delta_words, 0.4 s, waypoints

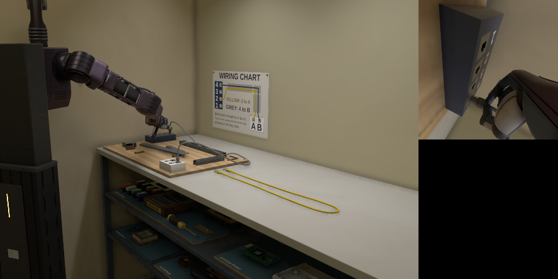R -198 368 2104, 74 40 54, -58 -1 81, 0, tips 13 33 90, 15 48 93, 6 37 53, -8 36 47, -18 35 43. Base. Camera 1287, 0 20 98, 100 0 0

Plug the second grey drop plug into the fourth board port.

R right 1 down 13 near 2 tipnear 1t506525477i509470470m500500500r500500500l500500500 B500500500
